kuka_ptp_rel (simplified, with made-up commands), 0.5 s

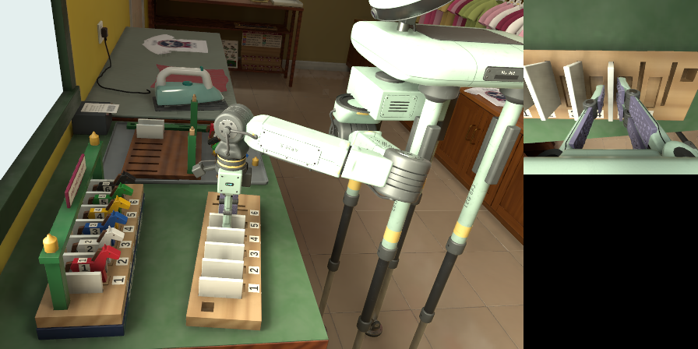R joints -87 102 78 115 74 96 -19, 605 202 905, 0 1 -100, -19 -98 -1, 20. Torso joints 603. Base. Camera 756 1027 1524, -23 -83 -50, -97 20 10

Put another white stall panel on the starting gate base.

PTP_REL {A1 9.98, A2 6.31, A3 -3.52, A4 -7.51, A5 -6.31, A6 3.06, A7 -5.21}
GRIP(22.6)
